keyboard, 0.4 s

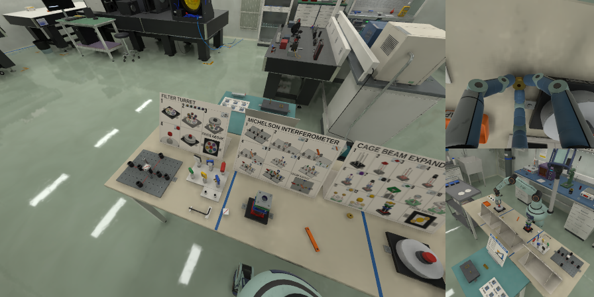R 812 693 -57, 1 100 0, -75 1 67, 17, tips 0 -17 146, 14 8 146, -15 8 146. Base. Camera 699, 0 78 63, 100 0 0

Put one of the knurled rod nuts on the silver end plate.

> a3 r56 w1 x14 index 1 -1 0
